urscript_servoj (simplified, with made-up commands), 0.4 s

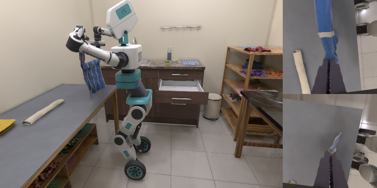R joints 132 42 -98 109 -59 97 157, 380 -170 1110, 8 0 -100, -100 0 -8, 3. L joints 123 40 -87 109 118 -102 -17, 379 152 1109, 8 0 -100, -100 -1 -8, 3. Torso joints 325. Base. Camera -325 1417 1351, 17 -92 -35, -99 -17 -2
right: servoj([2.2979, 0.7415, -1.7075, 1.9077, -1.0223, 1.7013, 2.7395])
right: rq_move(249)
left: servoj([2.1449, 0.6937, -1.5215, 1.8947, 2.0591, -1.7857, -0.3005])
left: rq_move(249)
set_torso([0.325])
set_base([0.000, 0.000, 0.0000])

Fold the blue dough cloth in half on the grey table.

right: servoj([2.3721, 0.8144, -1.6762, 2.1148, -0.9216, 1.6790, 2.8793])
right: rq_move(244)
left: servoj([2.1864, 0.7546, -1.4618, 2.1038, 2.1692, -1.7653, -0.1338])
left: rq_move(244)
set_torso([0.326])
